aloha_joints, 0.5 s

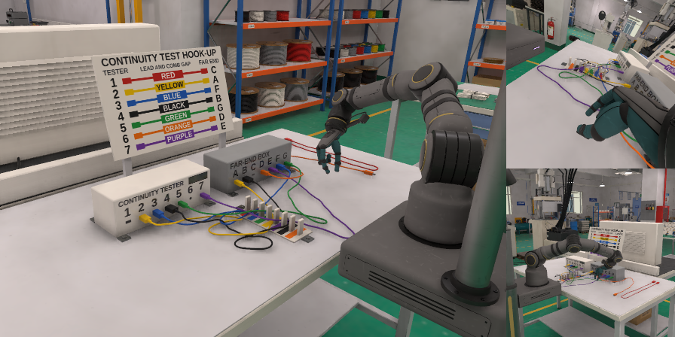R joints 62 63 48 70 -8 89 -86, 422 -160 63, -41 12 -90, 28 96 0, 10, tips 13 23 105, 13 56 105, 5 36 62. Torso joints 514. Base. Camera -205 862 525, 63 -69 -37, -73 -68 3
[1.076, 1.107, 0.837, 1.215, -0.136, 1.545, -1.502, 0.13, 0.013, 0.023, 0.105, 0.013, 0.056, 0.105, 0.005, 0.036, 0.062, 0.514, 0.000, 0.000, 0.000]

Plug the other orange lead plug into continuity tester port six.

[0.972, 1.152, 0.822, 1.104, -0.287, 1.763, -1.748, 0.13, 0.013, 0.023, 0.105, 0.013, 0.056, 0.105, 0.005, 0.036, 0.061, 0.514, 0.000, 0.000, 0.000]
